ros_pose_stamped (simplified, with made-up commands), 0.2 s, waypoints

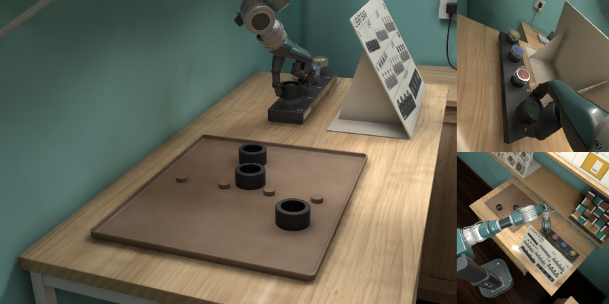R 3 -677 79, -1 0 -100, -93 36 1, 55, tips 14 11 124, 24 81 125, 6 81 125, -10 43 56, -22 42 51. Base. Camera 1167 64 494, -71 -58 -39, -62 78 -3
pose: {position: {x: 0.0028, y: -0.6768, z: 0.0789}, orientation: {x: 0.566, y: -0.824, z: -0.003, w: 0.003}}
gripper: {position: 0.0546}
thumb: {thumb_x: 0.0135, thumb_y: 0.0112, thumb_z: 0.1241}
index: {index_x: 0.0239, index_y: 0.0809, index_z: 0.1252}
middle: {middle_x: 0.0060, middle_y: 0.0808, middle_z: 0.1249}
ring: {ring_x: -0.0104, ring_y: 0.0428, ring_z: 0.0556}
little: {little_x: -0.0224, little_y: 0.0421, little_z: 0.0511}
base: {forward: 0.0000, left: 0.0000, turn_left: 0.000}

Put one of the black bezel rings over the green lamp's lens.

pose: {position: {x: 0.0034, y: -0.6776, z: 0.0772}, orientation: {x: 0.566, y: -0.824, z: -0.002, w: 0.002}}
gripper: {position: 0.0577}
thumb: {thumb_x: 0.0136, thumb_y: 0.0092, thumb_z: 0.1241}
index: {index_x: 0.0240, index_y: 0.0820, index_z: 0.1252}
middle: {middle_x: 0.0060, middle_y: 0.0828, middle_z: 0.1249}
ring: {ring_x: -0.0107, ring_y: 0.0422, ring_z: 0.0561}
little: {little_x: -0.0218, little_y: 0.0416, little_z: 0.0512}
base: {forward: 0.0001, left: 0.0000, turn_left: 0.000}
